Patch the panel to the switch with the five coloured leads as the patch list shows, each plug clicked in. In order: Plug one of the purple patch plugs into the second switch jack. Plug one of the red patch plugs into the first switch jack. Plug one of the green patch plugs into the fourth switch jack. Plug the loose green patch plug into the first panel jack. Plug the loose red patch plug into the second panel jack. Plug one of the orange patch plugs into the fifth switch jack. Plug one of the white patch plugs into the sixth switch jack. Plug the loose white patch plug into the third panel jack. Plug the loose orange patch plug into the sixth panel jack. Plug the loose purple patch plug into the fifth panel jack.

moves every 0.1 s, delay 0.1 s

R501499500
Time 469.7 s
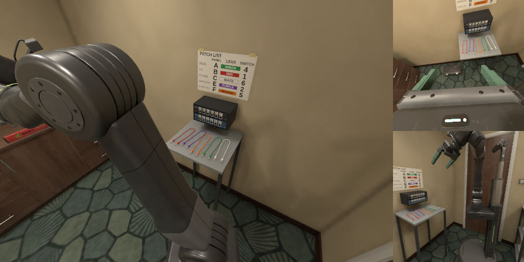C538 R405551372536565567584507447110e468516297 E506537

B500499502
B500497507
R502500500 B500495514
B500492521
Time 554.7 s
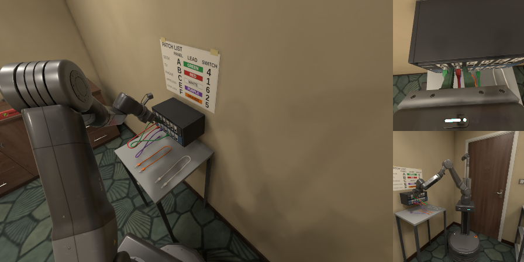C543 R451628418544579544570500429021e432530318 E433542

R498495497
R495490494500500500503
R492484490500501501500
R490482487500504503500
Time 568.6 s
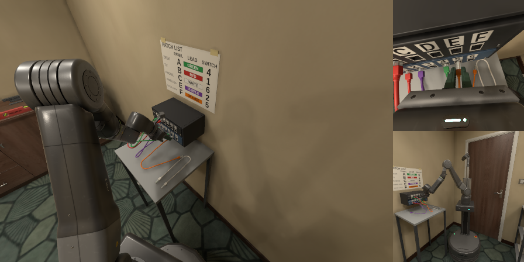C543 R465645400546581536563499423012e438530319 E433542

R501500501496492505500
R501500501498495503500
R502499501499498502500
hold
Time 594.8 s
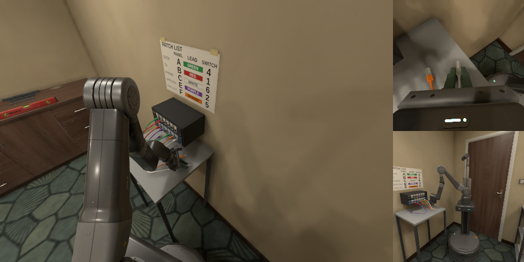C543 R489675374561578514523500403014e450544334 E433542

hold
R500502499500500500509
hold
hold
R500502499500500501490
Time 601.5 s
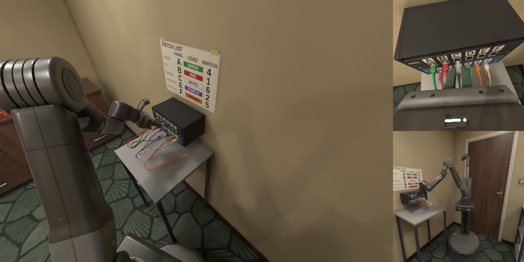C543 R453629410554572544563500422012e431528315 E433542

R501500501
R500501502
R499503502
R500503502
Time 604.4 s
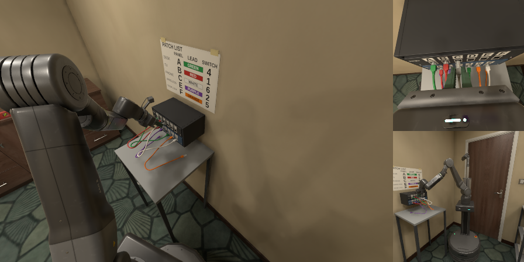C543 R453629410544578544570500429012e433526314 E433542

R501502500
hold
R500500501
R499500501
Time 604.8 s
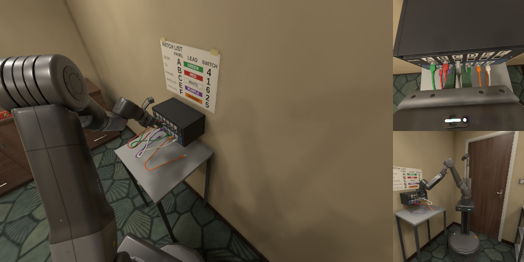C543 R453630410544578544570500429012e433527314 E433542

R499499501
R500498501
R500497501
R500496500
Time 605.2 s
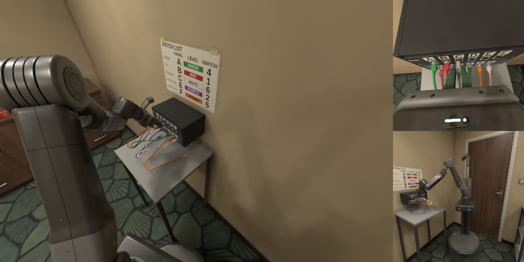C543 R453630411544579543570500429012e433527314 E433542

R500496500
R500496501
R500496501
R500496500
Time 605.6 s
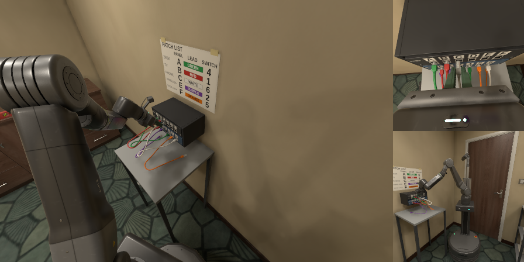C543 R453629411544579543570500429012e433527314 E433542

R501497500
hold
R501498499
R502498498
R503498498
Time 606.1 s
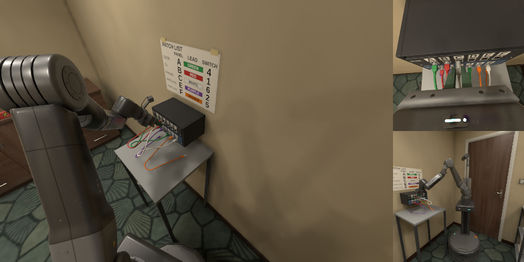C543 R453629411544579543570500429012e433526314 E433542

R503499498
R503499497
R504500497
hold
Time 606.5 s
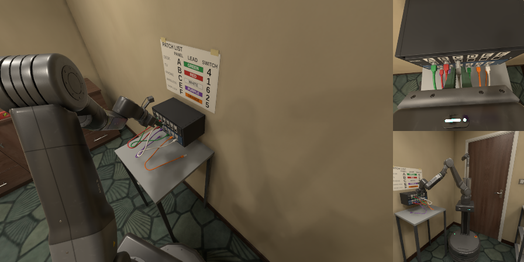C543 R454629410544578544570500429012e434526313 E433542

R501501499
hold
R501500500
hold
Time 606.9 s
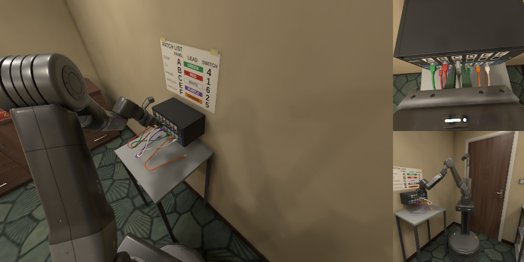C543 R454629410544578544570500429012e434526313 E433542

hold
hold
R501501500
R501502499
R501503500
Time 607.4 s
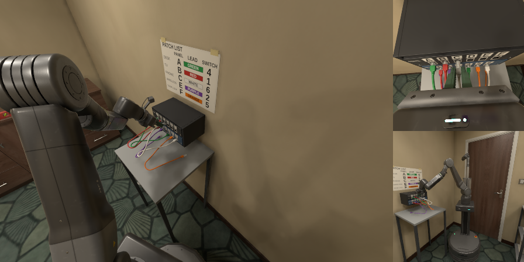C543 R454629410544578544570500429012e434526314 E433542

R500502500
hold
hold
R500500500
R500500501
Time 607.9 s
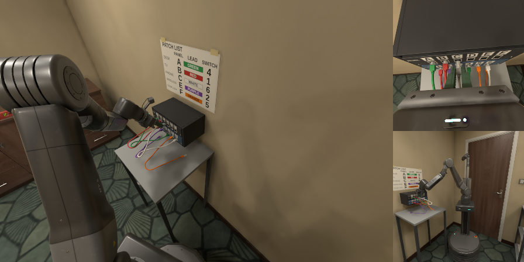C543 R454630410544578544570500429012e433527314 E433542

R499500501
R498500502
R498500503
R498499503
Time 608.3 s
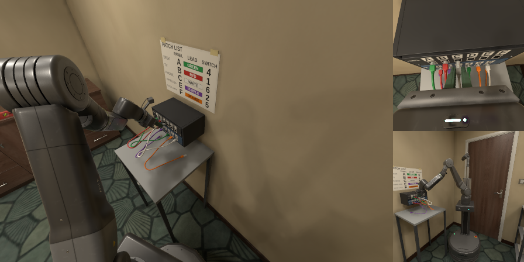C543 R453630411545578543570499428012e433527315 E433542

R498499502
R499498501500499499500
R500498500499499498500
R501498499499499498500
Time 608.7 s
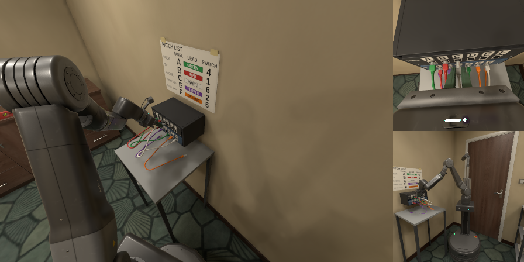C543 R453630410546578542569498428012e433527315 E433542

R502498498499499499500
R502498498499500499500
R502499498499500499500
hold
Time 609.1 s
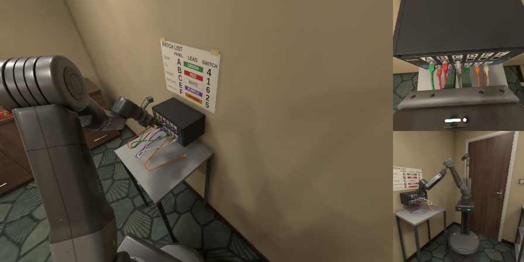C543 R454630410547578541570495429012e433527315 E433542

hold
R501499499
R501499500
R501498500
R500498500
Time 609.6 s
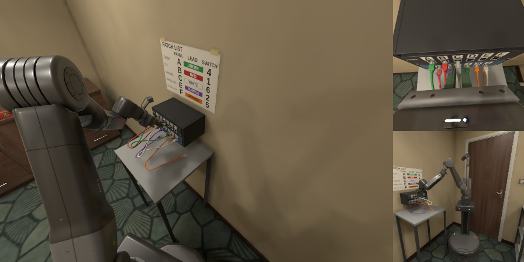C543 R454630410547579540570495429012e433527315 E433542

R500497501
hold
R500497500
hold
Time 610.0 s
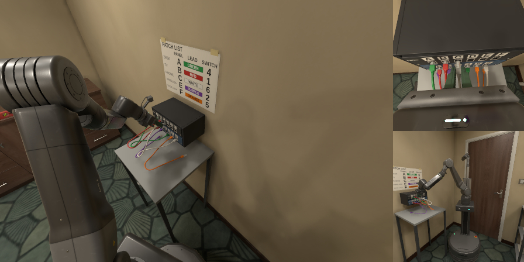C543 R454629410547579540570494429012e432527315 E433542

R500497500
R501497500
R500497500
R501497500
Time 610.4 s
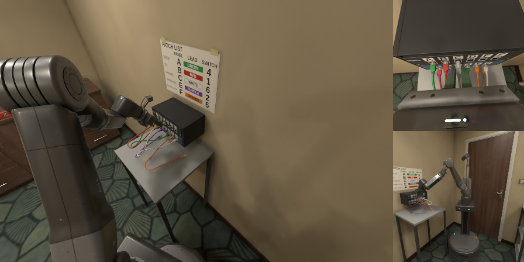C543 R454629410547579540570494429012e432527315 E433542

hold
R502496499
hold
R502496498
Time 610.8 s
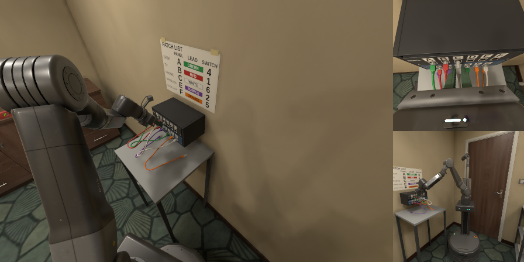C543 R454628410547579540570494429012e433527314 E433542

hold
R501498499
R502499499
R502499500
R502499500501500500500
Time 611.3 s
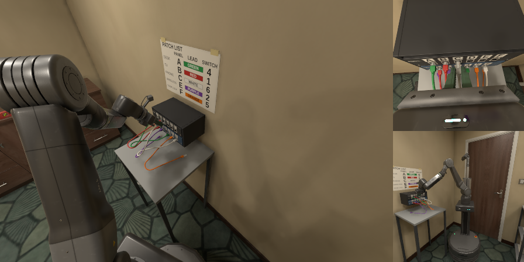C543 R454628410547579541570495429012e433527314 E433542

hold
R501498500501501499500
R502498500501501499500
R502498500502501499500
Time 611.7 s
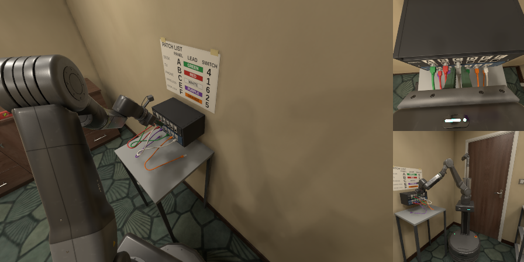C543 R454628411547578541570495429012e433527314 E433542

R502498500
R502499500
R502499501501500499500
hold
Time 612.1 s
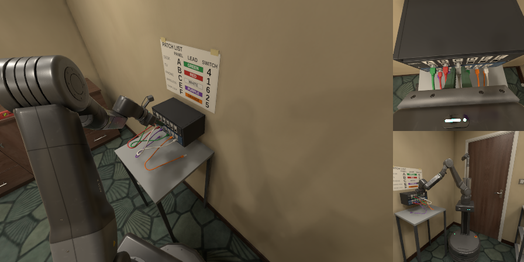C543 R455628411548577542570496428012e433527315 E433542

R501498500501501499500
hold
R501499499502501499500
hold
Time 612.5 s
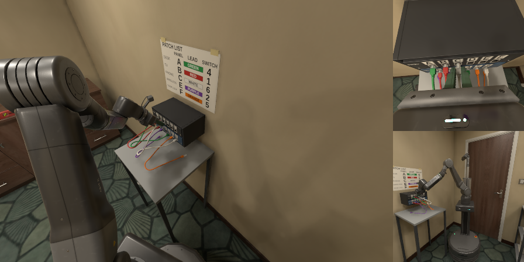C543 R455628411549577542569496428012e433528315 E433542

R500499499500500500500
hold
hold
hold
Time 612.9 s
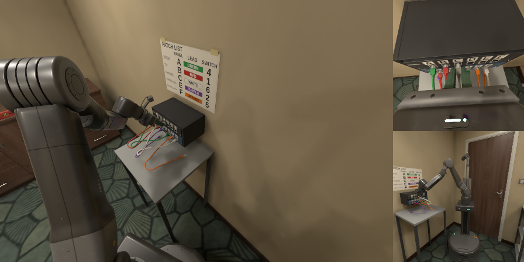C543 R455628411549576542569496427012e433528315 E433542

hold
R503499500500499503500
R505498502500498505500
R506498504501499504500
R506499504
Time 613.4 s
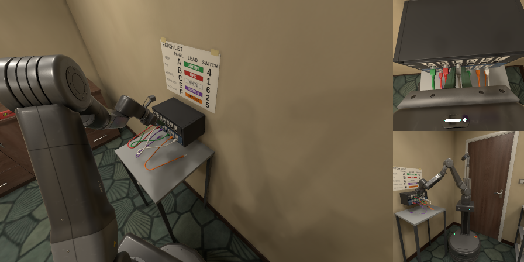C543 R456628412544579543570499429012e434527315 E433542

R505499504
R505497504
hold
hold
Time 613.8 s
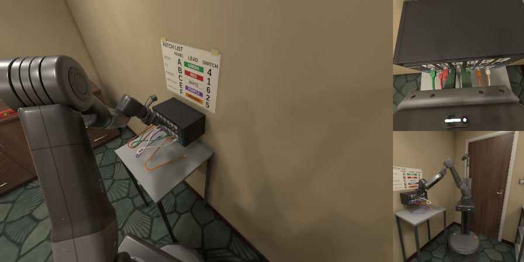C543 R457629413544579543570500429012e435527316 E433542

R503497502
R501497500
R500497498
R499497496
hold
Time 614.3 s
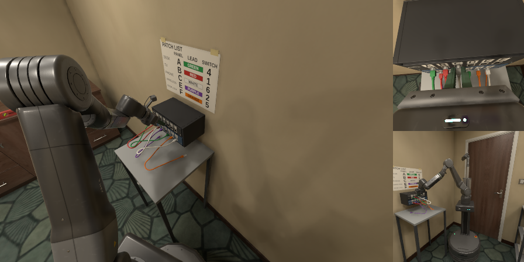C543 R456629412544579543570500429012e434527314 E433542

hold
hold
R500499498500500500500
hold
hold
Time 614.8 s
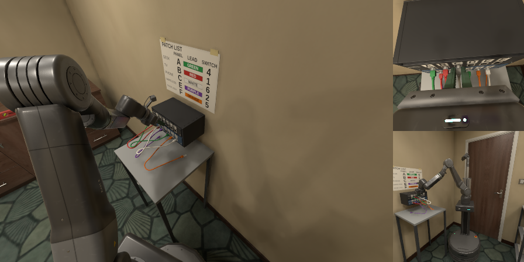C543 R456629412544579543570500429012e434527314 E433542

hold
R500499499
hold
hold
hold
R500499499500500500510
R500499499500500500509
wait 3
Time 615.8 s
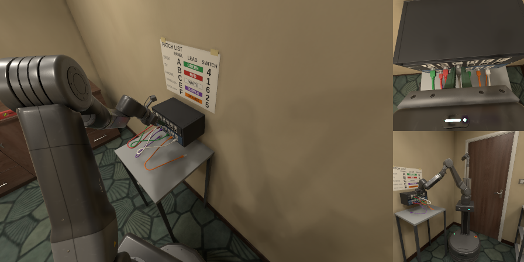C543 R456629412544579543570500429018e434527315 E433542

hold
R499498498
R497495495
R495490492501500500503
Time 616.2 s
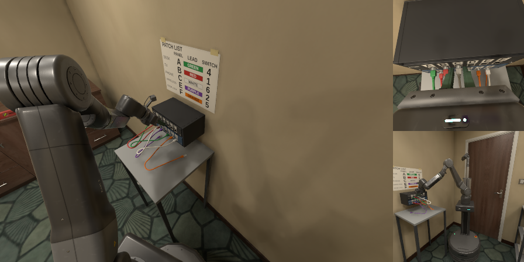C543 R456628412544579543570500429021e434527315 E433542

R492485489
R488482485501501499507
R485483479503503496500
R484487473505505494500
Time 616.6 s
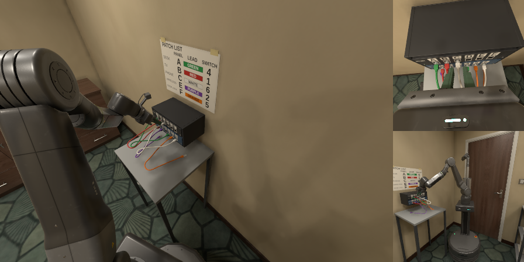C543 R451622407546577544569500428025e433523309 E433542

R486493468508506492500
R492500465509505491500
R503508469509504492500
R514516475509503495500
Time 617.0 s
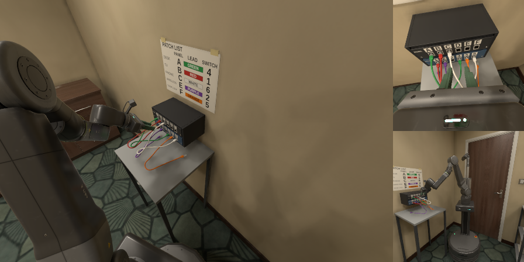C543 R446620394558565549564501423028e429520302 E433542

R524524481508501497500
R528529484508499498500
R528532485507498500500
R527534486505496502500
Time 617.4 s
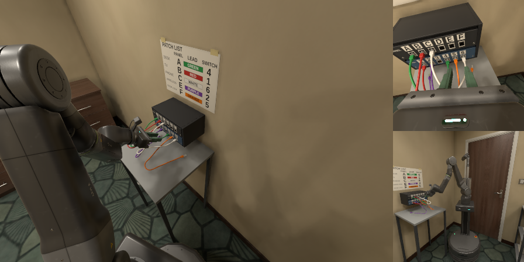C543 R456631385562556556563507423028e432521306 E433542

R526535486504496505500
R526535487503496507500
R524536490501495509500
R523537495499495511500
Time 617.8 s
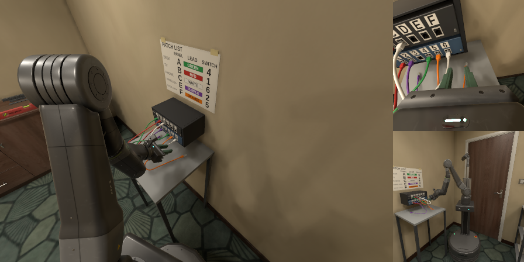C543 R468647380554557562567516427028e444527316 E433542

R520535502498496512500
R516530506498496511500
R511522505499497508500
R506513503499499505500
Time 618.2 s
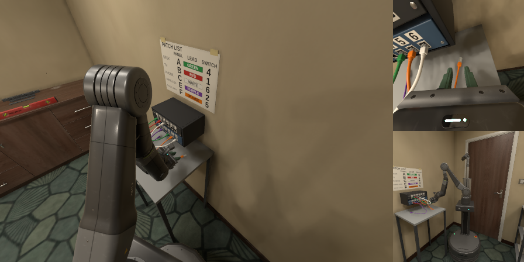C543 R476662381540566563567526431028e462534323 E433542

R501505502
hold
R499499500500499500500
hold
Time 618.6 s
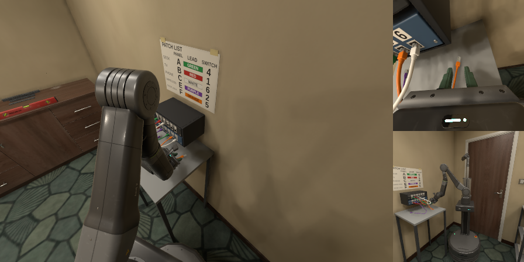C543 R477664382537568563567528431028e465536324 E433542

hold
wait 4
R500502502500501500500
R502505505
R504508509500501500500
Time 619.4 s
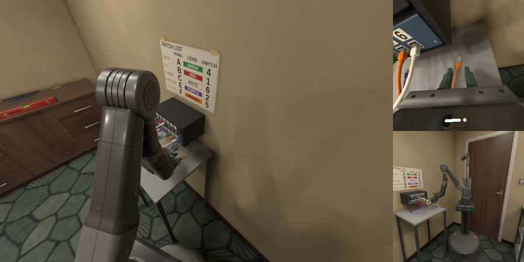C543 R477665382537568563567528431028e466536324 E433542

R506511511500502500500
R506512512500502500500
R506512511
R505509508500501500500
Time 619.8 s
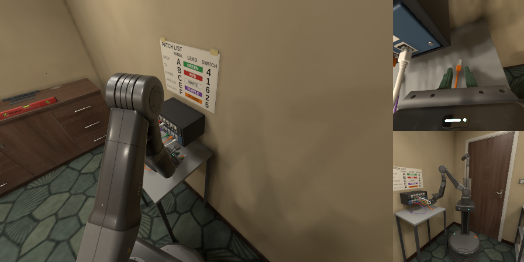C543 R480669387539568562565527429028e467541329 E433542

R503506504
R501503502
R500502501
R500501500
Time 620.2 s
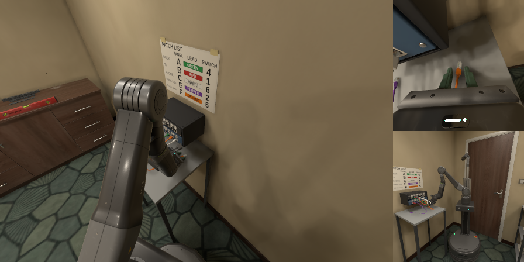C543 R482673390539568562564527429028e468544331 E433542

hold
hold
R499499499500500500497
R499499499500500500496
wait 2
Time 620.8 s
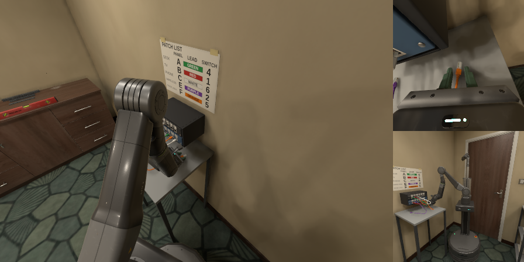C543 R482673390539568562564527429026e468544332 E433542

R500500500500500500497
hold
R500499499500500500497
R499499499
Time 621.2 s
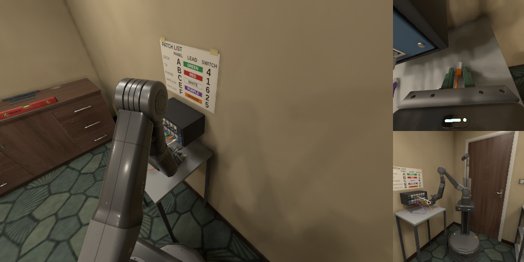C543 R482673390539568562564527429018e468544332 E433542

R499499499501500500497
hold
R500500499500500500497
hold
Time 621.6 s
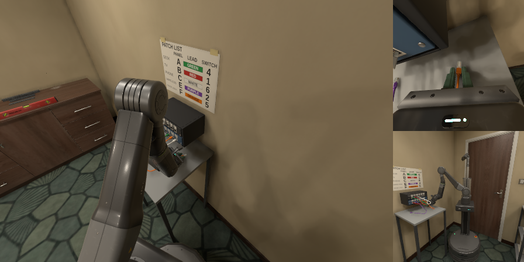C543 R482673390539568562564528429015e468544332 E433542

R500500499499500499500
R499500499496500497500
R499501500493500494500
R499501500491500491500
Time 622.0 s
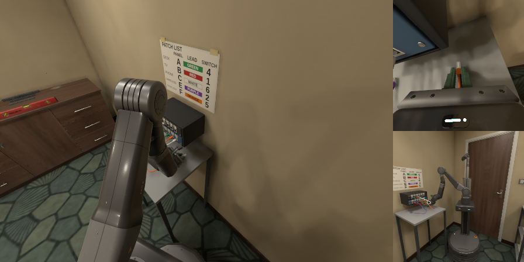C543 R482673390540569560565525428013e467544332 E433542

R499501500490500490500
R499502499491500491500
R499503499493500493500
R499504499496500496500
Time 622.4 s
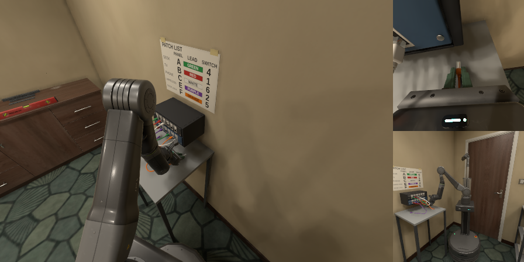C543 R482674390550571549567504426014e458546335 E433542

hold
R500502499
R500502499500500500500
hold
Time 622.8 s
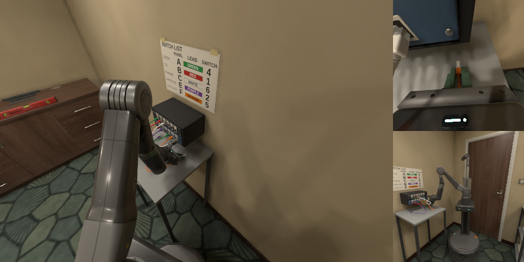C543 R481675390552571548567500426013e457547336 E433542

hold
R500502499500500500493
R499501499500500500493
R496497495500500501493
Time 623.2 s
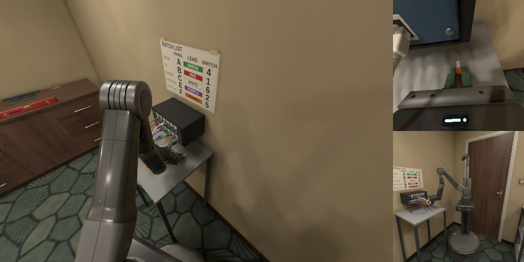C543 R481675390553570548567500426013e457547336 E433542

R491491490
R484480483
R478471478500499500500
R479462479
